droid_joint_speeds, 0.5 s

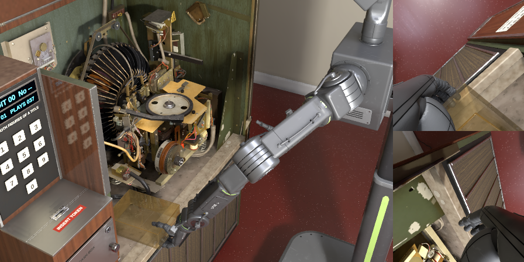R joints 30 46 -97 93 -70 -39 -53, 442 -133 116, 84 49 24, 21 12 -97, 81, tips 13 -10 103, 18 89 104, 3 90 105, -11 90 102, -24 88 86. L joints 57 63 -118 68 132 5 150, 495 503 85, 95 0 -30, 30 0 95, 63, tips 13 0 105, 18 -78 105, 3 -74 105, -10 -78 102, -23 -77 91. Torso joints 744. Camera -134 1374 1221, 40 -72 -57, -87 -49 0

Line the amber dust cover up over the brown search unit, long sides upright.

[0.00, 0.00, 0.00, 0.00, 0.00, 0.00, 0.00, 0.00, 0.000, 0.000, 0.000, 0.000, 0.000, 0.000, 0.000, 0.000, 0.000, 0.000, 0.000, 0.000, 0.000, 0.000, 0.000, 0.21, 0.19, -0.06, 0.13, -0.37, -0.30, -0.31, 0.41, 0.000, 0.000, 0.000, 0.000, 0.000, 0.000, 0.000, 0.000, 0.000, 0.000, 0.000, 0.000, 0.000, 0.000, 0.000, 0.000]
